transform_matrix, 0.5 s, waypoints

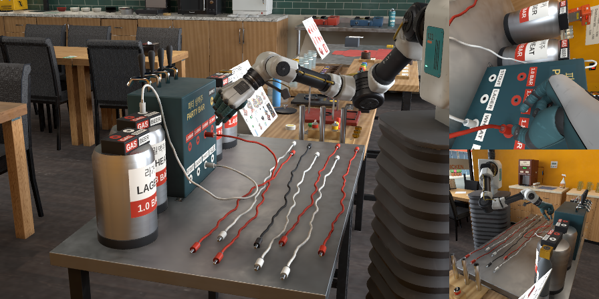R 528 -414 198, 47 -34 -81, 61 79 2, 11, tips 15 28 124, 15 65 125, 6 44 74, -10 40 66, -21 39 59. Base. Camera 667 1258 630, -8 -95 -30, -100 9 0
matrix: -0.635 0.610 0.474 0.528 0.505 0.792 -0.343 -0.414 -0.585 0.022 -0.811 0.198; gripper: 0.011; thumb: 0.015 0.028 0.124; index: 0.015 0.065 0.125; middle: 0.006 0.044 0.074; ring: -0.010 0.040 0.066; little: -0.021 0.039 0.059
base: 0.000 0.000 0.000

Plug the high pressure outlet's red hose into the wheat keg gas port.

matrix: -0.313 0.878 0.363 0.528 0.909 0.388 -0.153 -0.377 -0.275 0.282 -0.919 0.201; gripper: 0.012; index: 0.015 0.066 0.125; middle: 0.006 0.044 0.075
